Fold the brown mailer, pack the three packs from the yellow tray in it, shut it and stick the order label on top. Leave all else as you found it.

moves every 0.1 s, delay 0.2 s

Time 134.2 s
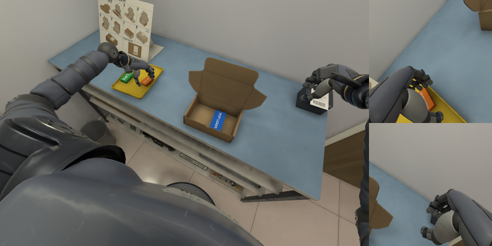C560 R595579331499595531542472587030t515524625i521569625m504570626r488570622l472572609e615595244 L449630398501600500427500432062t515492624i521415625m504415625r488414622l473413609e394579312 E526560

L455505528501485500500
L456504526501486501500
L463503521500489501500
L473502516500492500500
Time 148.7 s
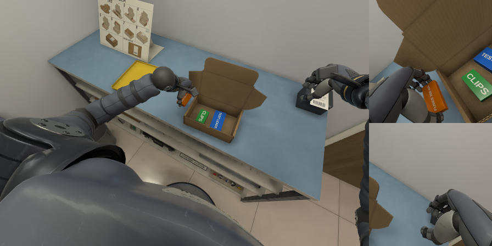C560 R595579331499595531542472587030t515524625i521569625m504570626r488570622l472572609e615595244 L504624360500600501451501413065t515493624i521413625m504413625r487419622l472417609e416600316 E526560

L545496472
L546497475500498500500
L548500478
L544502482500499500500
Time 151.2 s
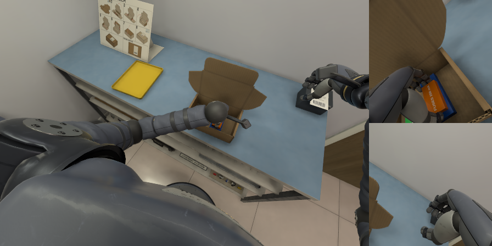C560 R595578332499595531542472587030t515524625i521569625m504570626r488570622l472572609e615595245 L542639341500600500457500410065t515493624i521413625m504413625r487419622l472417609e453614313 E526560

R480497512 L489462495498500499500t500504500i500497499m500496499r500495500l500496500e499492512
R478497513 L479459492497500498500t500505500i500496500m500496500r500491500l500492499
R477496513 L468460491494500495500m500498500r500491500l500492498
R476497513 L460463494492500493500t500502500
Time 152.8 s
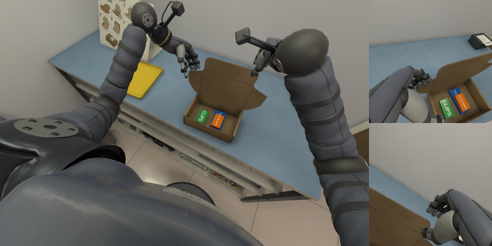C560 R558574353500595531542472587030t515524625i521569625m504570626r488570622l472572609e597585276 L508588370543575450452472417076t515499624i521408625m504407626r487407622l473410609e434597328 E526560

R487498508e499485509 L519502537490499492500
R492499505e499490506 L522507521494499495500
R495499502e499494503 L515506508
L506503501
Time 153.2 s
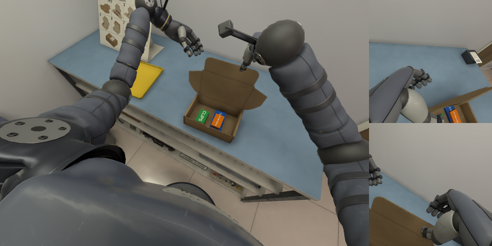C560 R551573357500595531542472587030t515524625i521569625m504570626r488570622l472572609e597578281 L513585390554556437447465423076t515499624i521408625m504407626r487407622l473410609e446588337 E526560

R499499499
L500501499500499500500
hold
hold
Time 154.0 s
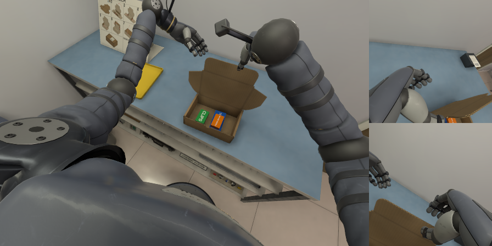C560 R549573358499595531542472587030t515524625i521569625m504570626r488570622l472572609e596577282 L517586392556553437447464423076t515499624i521408625m504407626r487407622l473410609e449588337 E526560

R501521506i500496501m500494500r500494499l500495500e507501495 L500500500t500494500i500505500m500505500r500504500l499503500
R500519505t500505500i500494500m500494500r500494499l500495500 Lt500495500i500505500m500505500r500504500l499498499
R500512503t500505500i500493500m500494500r500494500l500495500 Li500502500m500501500l499497498
Rt500505500i500492500m500494500l500495500 Lt501485499i500507500m500504499l499497498
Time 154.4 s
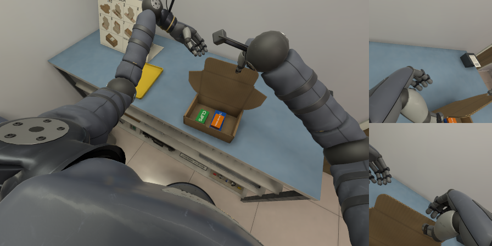C560 R549580360499595531542472587019t515531625i521566626m504564626r488564622l472567609e598576281 L517586392556553437447464423065t515493624i521413625m504412626r487414622l473418611e449588337 E526560

Rt500505500i500493500m500494500r500496500l500496500 Lt500495500i500503500m500502500l499497498
Rt500505499i500493499m500494499r500495500l500495500 Lt501485498i500509499m500506499l499496498
Rt500505499i500492499m500494499r500495500l500496500 Lt499507500i500498500m500501500l499496498
Rt500506500m500495500r500495500l500495500 Ll499496498
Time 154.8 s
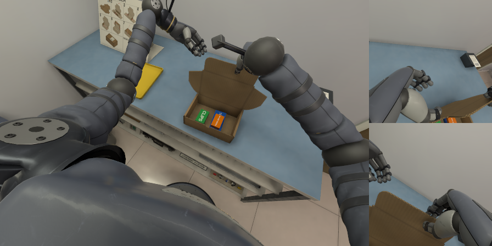C560 R550582360499595531542472587005t515536625i521557626m504556626r488558622l472561609e599578280 L517586392556553437447464423051t516483624i521419625m504416625r487416622l473418611e449588338 E526560

Rt500506498i500497498m500499499r500493500l500492500 Lt499510501
Rt502519492i499491495m500496497
R499501499504500498500t504531483i499485492m501493495r500496498l501496500
R499501499509501496500t505534481i499484492r501494497
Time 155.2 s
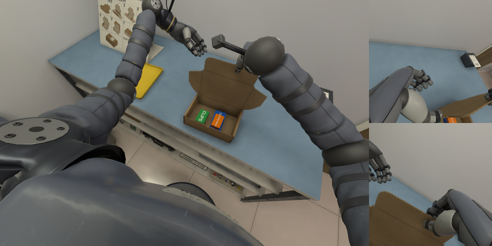C560 R550581360499595531542472587000t515538625i521553625m504553625r488552622l472555609e599578280 L517586392556553437447464423057t515489624i521417625m504417625r487416622l473418611e449588338 E526560

R499502499513501494500t504533482i499483492m501492496l502497499
R500503498516500493500t504531484r501495498l501497499e503515488
R500506498517500492500i498481491
R500508499518501491500
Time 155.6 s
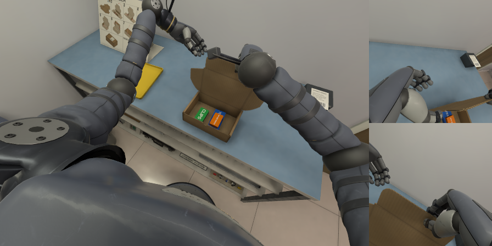C560 R550582360506590544539457582000t516541623i523554625m505552624r488551622l473553610e600580278 L517586392556553437447464423058t515490624i521417625m504417625r487416622l473418611e449588337 E526560

R500512499518501491500
R500514499516500492500
R501515500513500494500
R501515501509501496500t502528485i501478490l502497499
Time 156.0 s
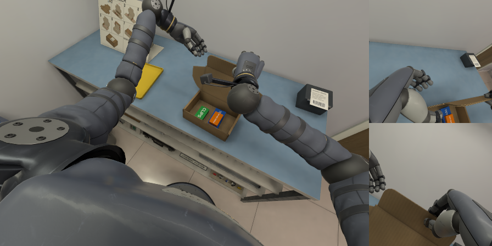C560 R550583361516573566532433567000t516542623i518555625m505553625r488550622l472553609e601586273 L517586392556553437447464423058t515490624i521417625m504417625r487416622l473418611e449588338 E526560

R502514502504501498500
hold
hold
hold
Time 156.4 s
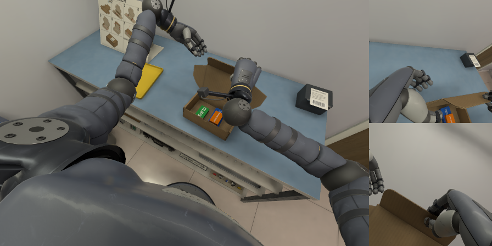C560 R549585361520564574528424558000t516543623i521556626m505553625r488551622l473553609e602590270 L517586392556554437447464423058t515490624i521417625m504417625r487416622l473418611e449588338 E526560

Rt501526486m500490495r501494497l500498499
hold
L500501503
hold
L501501502
hold
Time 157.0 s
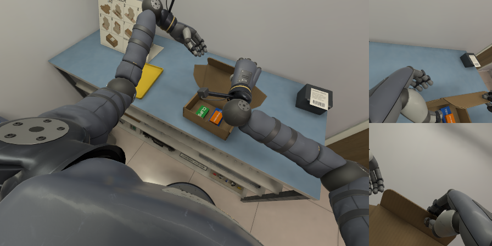C560 R550585361520564574528423558000t516543622i521555626m504553625r488551622l473553609e602590270 L517586392556553437447464423058t515490624i521417625m504417625r487416622l473418611e449588338 E526560

hold
hold
R495509493501501499500t501526487e499503499 L500501500501501499500
R490511485503501498500 L500501498503501498500
R488514483506501496500 L500501495505502498500
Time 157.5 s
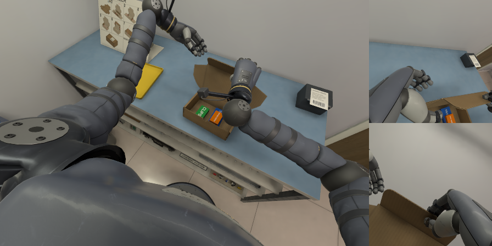C560 R549585360520563575528423558000t516543622i521555626m504553625r488551622l473553609e602590270 L517586392556554437447465423058t515490624i521417625m504417625r487416622l473418611e449588338 E526560

R490516485508501494500 L500501493506503497500
R494519490511501492500 L501501492506503496500
R498521496513501491500e498508493 L501502491507503496500
R500522499514501490500 L500502491507503496500
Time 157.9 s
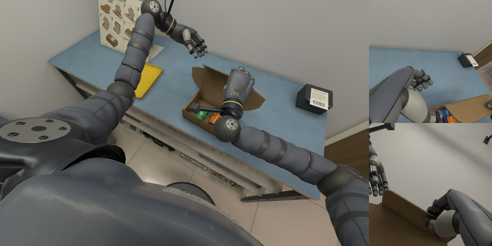C560 R544587353525552582521415548000t516542623i521555625m504553625r488551622l473552609e601593268 L517587390556556439443473422058t515490624i521417625m504417625r487416622l473418611e448590336 E526560

R500521500515500490500 L500501491507504495500
R501521500515500489500 L500501491507504495500
R501520501515500489500t501528486i498481491m501491496 L501501491507503496500
R502519502515501490500e493504503 L501501492507503496500
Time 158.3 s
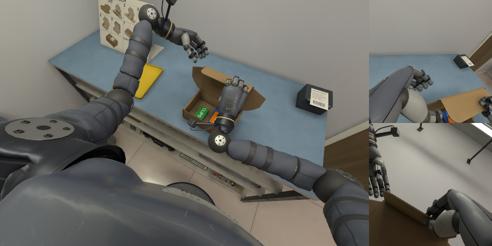C560 R544593352531527591507404527000t516541624i521553625m504553625r488551622l473551608e599597265 L517587385557559443438485423058t515490624i521417625m504417625r487416622l473418611e445595332 E526560

R503519503515500490500e491503505 L501502493506503496500
R503516505512500492500e491503504 L500501495504502497500
R503514504508500494500e492503503 L500501496502502498500
R502509503t501530485i497483492m500492496 L500501498501501499500
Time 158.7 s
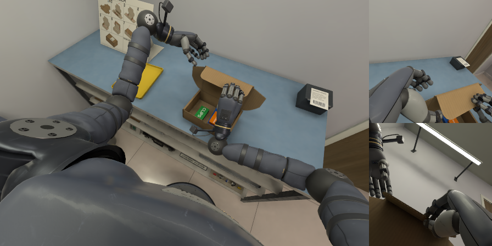C560 R544598352533500594491400503000t516540624i523552625m505553625r488551622l473551608e597598266 L517588382558561446434496425058t515490624i521417625m504417625r487416622l473418611e444599329 E526560

R502506502
hold
R502504501499501501500
hold
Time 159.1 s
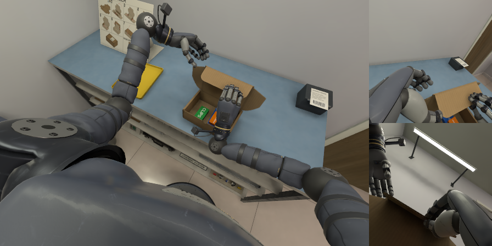C560 R544599353533493594487401497000t515540624i519553625m504553625r488552622l473551608e595599267 L517588381559561447433499425058t515490624i521417625m504417625r487416622l473418611e444600328 E526560

hold
hold
R503504501499500501500
L501500500
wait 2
L501501500
hold
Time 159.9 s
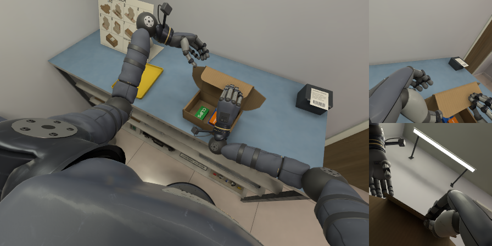C560 R544599353533493594487401497000t514540624i518553625m504553625r488552622l473551608e595599267 L517588381558561447433498425058t515490624i521417625m504417625r487416622l473418611e444600328 E526560

hold
L507502496503499503500t500494500i500505500m500505500r500505500l499500498
L513503490505497507500l499503498
L520505484508495510500i500505500r500505500
L523507482509494512500t501495500m500501500
L521509484507495510500t501485498i500507499m500503500
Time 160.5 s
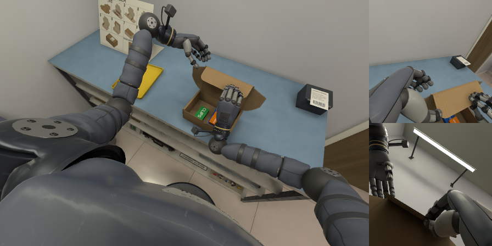C560 R544599352533493594487401497000t514540624i518553625m504553625r488552622l473551608e595599267 L520589379556566450435498424051t515486624i521420625m504420625r487420622l473419610e444601327 E526560

L517510488505496507500t500496500i500503500m500501500
L511512492t500503500i500499500
L507513495i500497500
L503512498i500498500
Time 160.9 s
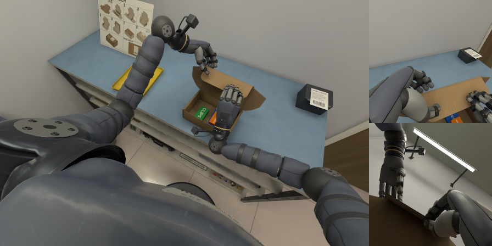C560 R544599353533493594487401497000t514540624i518553625m504553625r488552622l473551608e595599267 L528593372549578462441498419036t516475623i521426625m504423625r487422622l472421609e445603325 E526560

L501509499
Rr501493496 L500505500t500501500
L501503500
Lt498501500
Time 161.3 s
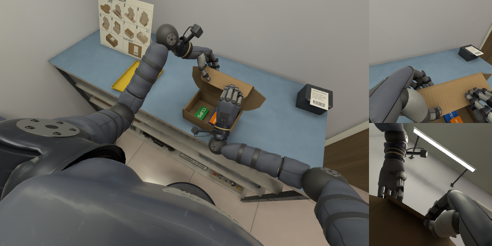C560 R544599353533493594487401497000t514540624i518552625m504553625r488552622l473551608e595599267 L530597371549579462442498419045t516483624i521423625m504423625r487422622l472421609e445605323 E526560

Lt497501500
Rt502523490i501486494m500494497r501495498 Lt498496500i500504500m500504500r500505499l500505500
R501503497t500508497i501496498m500498499r500498499 L501504501i500505500r500506499l500506500
R500503491t500499500i500501500m500501500r500501500l500501500 L501507501m500505500l500506500
R498502485t500499500i500502500m500502500r500502500l500502500 L502510502i500505500m500505500r500505500l500506500
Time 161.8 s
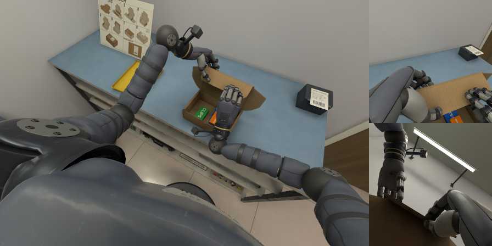C560 R544600353533493594487401497000t514540624i518552625m504553625r488552621l473551608e595599267 L530597371549579462442497419045t517484624i521424625m504423625r487423622l472421609e445605323 E526560

R497500480t500499499i499504500m500504500r500504500l500504500 L502511503i500505500r500504500l500506500
R500494474497499504500t500499499i499505500m500505500r500505500l500505500 L502512503t496498500m500504500r500501500l500505500
R506490472495499507500t500494498i501513500m500512500r500512500l499512501e519498485 L501513503t495497499i500505500m500505500r500498500l500499500
R510490480494499508500t499497498i502512501m500511501r500510500l499515501 L501512503t494497499i500505500l500499500
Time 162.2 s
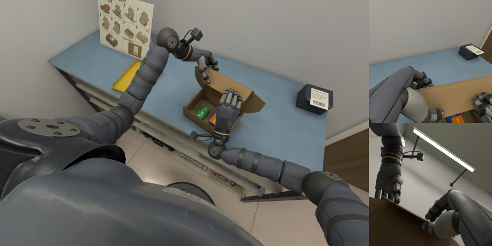C560 R543601347533494594488401498008t515531626i518554625m504555625r488554621l473553608e596601264 L530600371549578462441497419044t520488625i521430625m504430625r487429621l472429609e445606322 E526560

R511493492494498508500t498502497i503509501r500510500 L501510503t492497500m500505500
R511495499494498507500t498508497r500506500l500508500 L501510503i500505500m500505500
R511497501494498507500t499506498 L501508502i500505500m499500500
R510497501494498508500t500502501i501501500 L501505501i500505500m500498500
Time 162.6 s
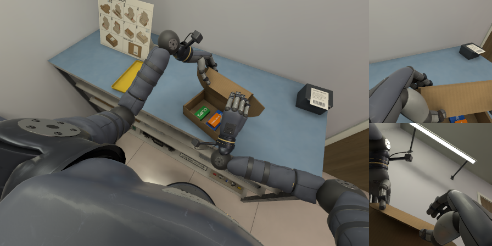C560 R546598339531505595498400506032t515520624i519567625m504567625r488565621l472567609e602599259 L530602372549578462442497419042t520491624i521436625m504434625r487427621l473428609e445606322 E526560

R510497500494498508500 L501504501i500505500
R510497500494498507500 L501504502t497489499i500504499m500503499r500501500
R510497501494498507500 L501504502t498488499m500504499
R509497501494498507500 L501504502t498488499m500504499
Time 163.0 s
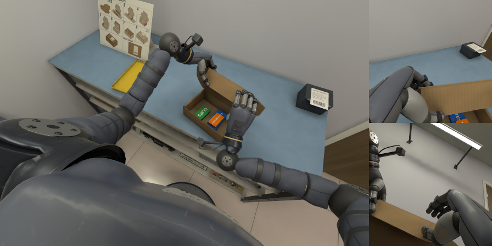C560 R550597339526517595509402516028t514525624i521568625m504568626r488569621l473571609e607597255 L531604373549578462442497419040t518492625i521440626m504434625r487427621l473429609e445607321 E526560

R509497501494498507500e509492496 L500503502t498489499i500506498m500504499
R509498501494498507500e509491496 L500503502t498489499i499508498m500504500r500501500
R508498501494498508500e509493495 L500503502t498489499i499509497m500505499
R508498501494498508500 L500502502t499488499i499509498
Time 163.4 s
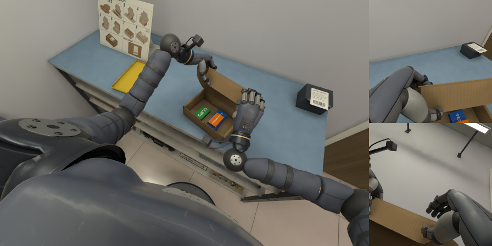C560 R554596339521528594518405525028t514525624i521568625m504568626r488569621l473571609e611595253 L531605373549578462442498419031t518486624i521441625m504438625r487428621l473429609e445607321 E526560

R508497501495498507500 L500502502t500487498i500509497m500505499r500501500
R508497501494498507500 L500502502t501487498l500501500
R508498501494498507500 L500502502t501487498i499510497m500505499r500501500
R508498501493498508500 Lt501487498i499510497m500505499r500502500
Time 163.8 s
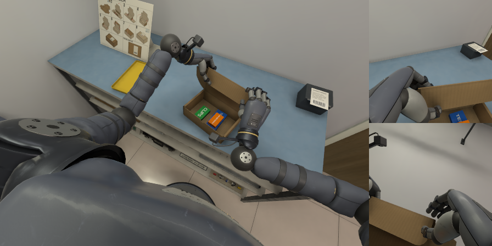C560 R557595339514538591528410533028t514525624i521568625m504568626r488569621l473571609e615592250 L532605374549578462442498419021t517480624i521446625m504442624r487429621l473429609e446607321 E526560

R509497502493497509500 Lt501487497i499510497m500505499
R508498502494498508500 Lt501486497i499510497m501505499l500501500
R506499501495498506500e507491497 L500500500t502486497i499510497m501505499r500502500
Re505493499 Lt502486496i499511496m500505499
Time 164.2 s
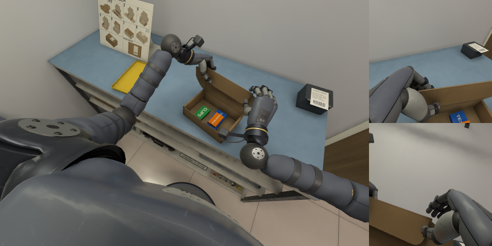C560 R561595340506549587537418543028t514525624i521568625m504568626r488569621l473571609e619589247 L532606374549579462442498419009t517473623i521451624m504447623r487431621l473429609e446607321 E526560

R501499500 Lt502484495i499512495m500506498r500502500
Lt502481494i499513494m500506498r500502500l500501500
Lt503480494i498514494m501506498r500502500
L499500499t502484495i499511495m500505498
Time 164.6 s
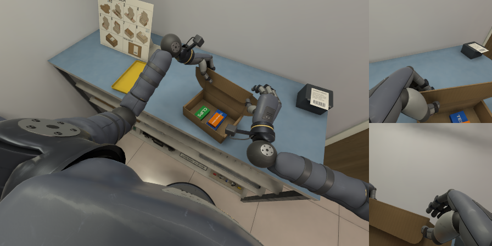C560 R562595340502553585541422548028t514525624i521568625m504568626r488569621l473571609e621586246 L532606374549579462442498419006t517472624i521453624m504450624r487433621l473430609e446607321 E526560

L496494495t501494499i500503499m500501499r500499500
L492487492t500501500i499499500m500499500r500498500l500498500
L491478494t500502500i499497500m500497500r500496500l500497500
L492473499t500503499i500493501m500496500r500495500l500495500
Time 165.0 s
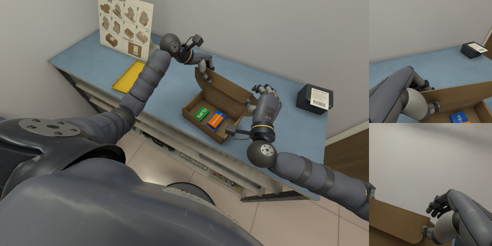C560 R562595340502553585540422548028t514525624i521568625m504568626r488569621l473571609e621586246 L531604373549579462442497419006t517473624i522453625m504450624r487434621l473431609e445607321 E526560

L489471509t500502499i500492501m500495500r500495500l500495500
L484475519t499509499i500475499m500483500r500488500l500489500
L479485526t499518500i501462498m500478501r500482500l500483500
L477495529t499514501i500472498r500486500l500487500
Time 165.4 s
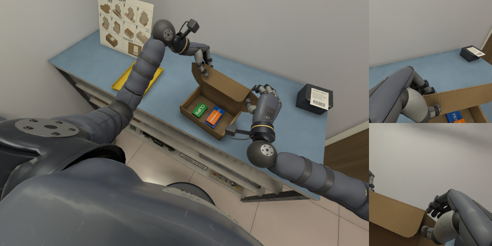C560 R562594340502553585540422548028t514525624i521568625m504568626r488569621l473571609e621586246 L526593375549579463442498419016t517478624i521449626m504445624r487429621l473425609e443603325 E526560

L480500525t499505501i500486499m500486501r500495500l500496500
L486502518t499496500i500500501r500503500l499501500
L493501509t500494500i500502501r500506500l499503500
L498500503l500505500
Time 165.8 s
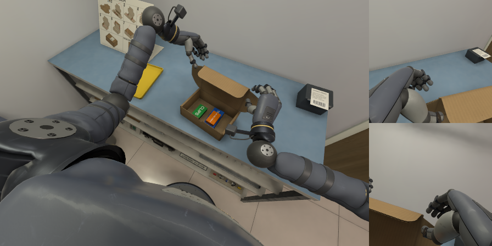C560 R562595340502553585540422548028t514525624i521568625m504568626r488569621l473571609e621586246 L518591385549578462442497419057t515492624i521418625m504423625r487414621l473412609e441598329 E526560

Li500501500
hold
hold
hold
L500500499
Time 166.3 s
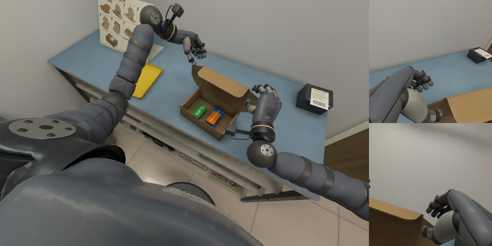C560 R562595340502553585540422548028t514525624i521568625m504568626r488569621l473571609e621586246 L516591387549579462442498419052t515487624i521420626m504420625r487419621l473417610e441597330 E526560

hold
L500500499
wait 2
L500499500
R500495500e499495500 L500494500e502495499
R500486500e499487500 L500486500e502487499
R500479500e500480500 L500480499e501481500
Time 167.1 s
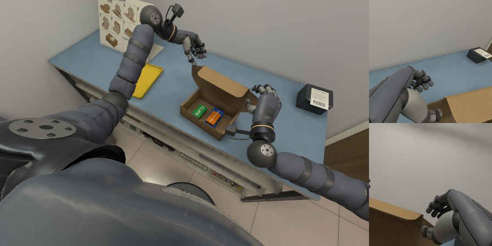C560 R562595340502553585540422548028t514525624i521568625m504568626r488569621l473571609e621586246 L516591387549579462442497419052t515487624i521420626m504420625r487419621l473417610e441597330 E526560

R499478499e500479501 L500479499e500479500
R500482499e500481500 L500482500e500481499
R500490500e499488500 L500489500e500488499
L500497500
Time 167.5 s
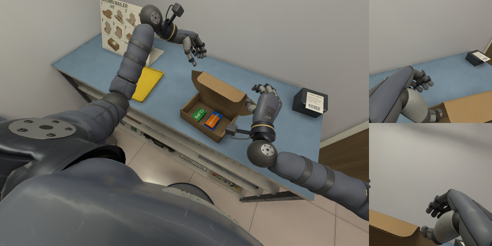C560 R562594340502553585540422548028t514525624i521568625m504568626r488569621l473571609e621587246 L516591387549579462442498419052t515487624i521420626m504420625r487419621l473417610e441598330 E526560

hold
hold
hold
R501499499500500501500t501501500i500499500r500499500l500499500 Li500501500m500501500r500501500l500499500
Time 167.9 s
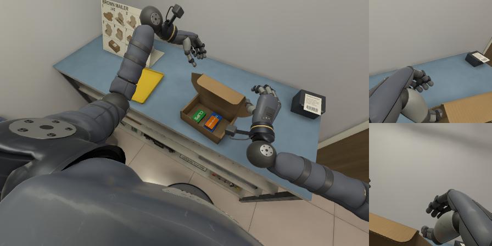C560 R562595340502553585540422548028t514525624i521568625m504568626r488569621l473571609e621586246 L516592387549579462442497419052t515487624i521420626m504420625r487419621l473417610e441597330 E526560

R503501499497500504500 L498502501t500491500i500509500m500509500r500509500l500508500
R507505499494499508500 L497506502500501499500t500488500i500512500m500512500r500512500l500510500
R510507499491498512500 L496509503500501498500t500489500i500511500r500511500l499510500
R512509499490497515500 L495510504499501497500t500496500r500505500l499502500
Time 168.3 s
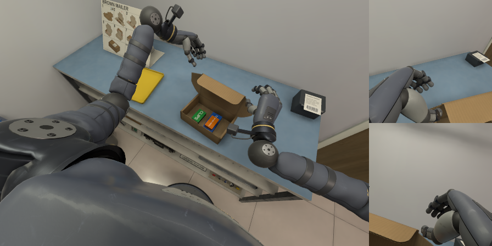C560 R563595340499555583544425550027t515526624i521568625m504568626r488568621l473570609e621586246 L516592387549579462441498419044t515483624i521424626m504425625r487424622l473421610e441597330 E526560

R513509498489497516500 L493512505499501497500t500497500m500502500r500502500l500504500
R513509498489497516500e513483487 L492514506499501497500t500498499i500503499
R513509499489497515500 L492516506499501496500t501488497i500507498m500504499
R514509499488497515500 L492516507499501496500t500498500i500502500m500501500
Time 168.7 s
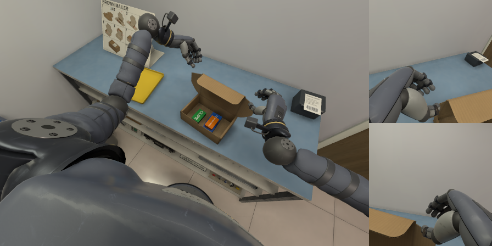C560 R567600339483565574556445562026t515526624i521567625m504568626r488568621l473570609e625582240 L513597389552576460440499420028t515476624i521432626m504432625r487432621l473428610e440599328 E526560

R513509499488497515500 L492516506498502497500t500492498i500503499m500502499
R513510499489497515500 L493515505498502497500t499505502i500496501m500498501
R514511499489497516500 L494513505499501497500
R513510499489497515500 L495511505500501497500i500496501
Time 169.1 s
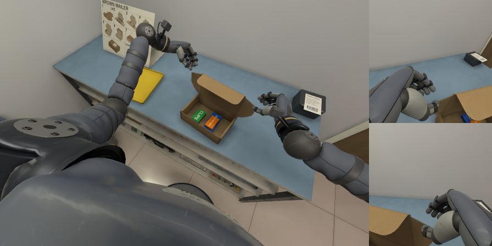C560 R572604338464571561562470572026t515526624i521567625m504568626r488568621l473570609e630575234 L510604392554572457438500422018t516469623i521437624m504435625r487432621l473430610e439600326 E526560

R511508499490498513500 L496508504
R508506499493498510500 L496506502499500499500t500501500
R505504499496499505500 L498503501
L499501500
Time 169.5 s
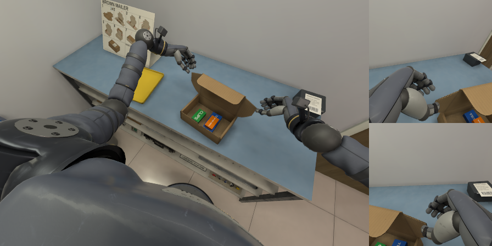C560 R577608337447570549563494577026t515526624i521567625m504568626r488568621l473570609e633570230 L508608393556570456437502422026t515473625i521433625m504433626r487432621l473430610e439601326 E526560

hold
hold
R496504503t500504500i500496500m500495500r500496500l500496500 L504504497t500495500i500504500m500505500r500504500l500504500
R492509506t500505500i500495500m500494500l500495500e496506510 L508509493501500500500t500494500i500505500m500506500r500505500l500505500
R489513508i500495500m500494500r500496500l500495500e495509512 L510513491501500499500t500494500i500505500m500506500r500505500l500505500
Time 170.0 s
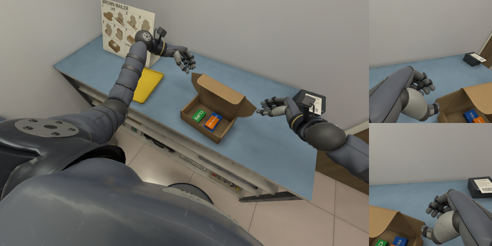C560 R577609337445569547563498578026t515526624i521567625m504568626r488568621l473570609e634568229 L508609394557569456437502422026t515474625i521433625m504433626r487432621l473430610e439601326 E526560

R489513508501500499500t500504500i500494500m500494500r500496500l500495500e494511512 L510514491t500495500i500505500m500506500r500505500l500506500
R489513507t500504500i500495500m500494500r500496500l500495500 L509512491t500495500i500505500m500506500r500505500l500506500
R491511506t500504500i500494500m500494500r500496500l500495500 L508510493t500495500i500505500m500506500r500505500l500506500
R495506503t499504500i500494500m500494499r500496500l500495500 L505506496501500500500t500495500i500505500m500506500r500505500l500506500
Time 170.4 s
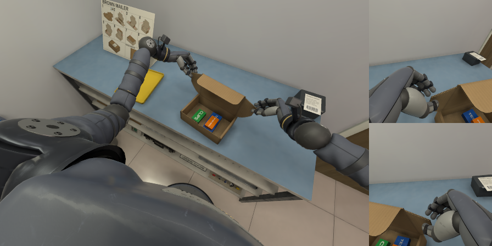C560 R573613340445569547563497578015t515531624i521562626m504561626r488563621l473564609e632572234 L512614390557569457437503422014t515468625i521438625m504439626r487437622l473436610e440605322 E526560

Rt499504500i500494500m500494499r500496500l500495500 Lt500495500i500505500m500506500r500505500l500506500
Rt500505500i500494500m500495500r500496500l500495500 Lt500494500i500506500r500505500l500506499
R500500500500501500500t500505500r500495500l500495500 Lt500498499i500503500m500502499r500507500l500505499
R498500499501504501500t500501499i500498499m501499499r500493500l500494500 L498500497499496499500t501492497i500503499m500503498r500507500l500505500
